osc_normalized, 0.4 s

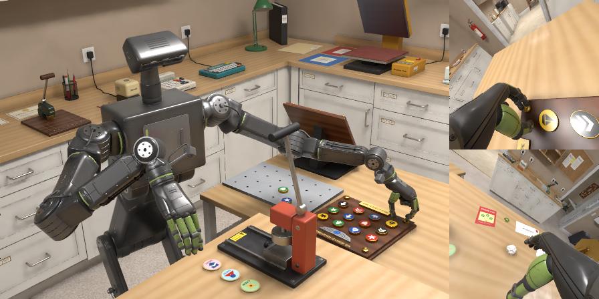R 504 -205 1114, 0 0 -100, 100 0 0, 96, tips 15 -12 123, 21 106 124, 4 106 125, -13 107 122, -28 104 102. L 509 655 845, -1 -3 -100, -80 -60 2, 29, tips 15 -24 124, 24 -68 124, 6 -67 124, -10 -40 66, -22 -39 59. Base. Camera 1467 -764 1822, -75 53 -40, 59 80 -4

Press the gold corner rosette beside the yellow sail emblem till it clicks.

[0.005, 0.007, -0.001, 0.000, 0.000, 0.000, -1.00, 0.000, 0.000, 0.000, 0.000, 0.000, 0.000, 0.000, 0.000, 0.000, 0.000, 0.000, 0.000, 0.000, 0.000, 0.000, 0.000, 0.003, 0.128, 0.000, 0.000, 0.000, -0.49, 0.000, 0.096, 0.000, 0.000, -0.157, -0.009, 0.010, -0.166, -0.005, 0.000, 0.000, 0.000, 0.000, 0.000, 0.000, 0.000, 0.000, 0.000]
